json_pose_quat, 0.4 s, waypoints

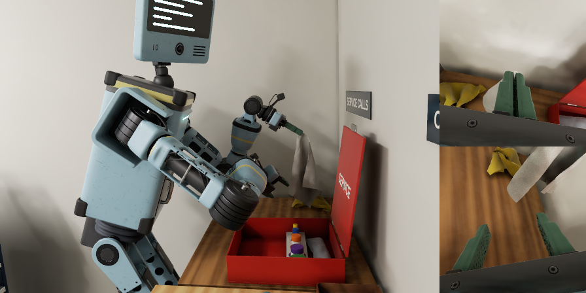R 460 47 919, 58 61 -54, 76 -18 62, 63. L 567 160 1112, 82 -14 -55, -17 -99 0, 2. Base. Camera 285 -1179 1285, -2 99 -16, 100 1 -6
{"right": {"position": [0.460, 0.047, 0.919], "rotation": [0.005, 0.598, 0.641, 0.482], "gripper": 0.063}, "left": {"position": [0.567, 0.160, 1.112], "rotation": [0.040, 0.877, -0.077, 0.472], "gripper": 0.002}, "base": [0.000, 0.000, 0.000]}

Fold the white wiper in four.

{"right": {"position": [0.458, 0.062, 0.918], "rotation": [-0.024, 0.686, 0.537, 0.490], "gripper": 0.060}, "left": {"gripper": 0.004}}
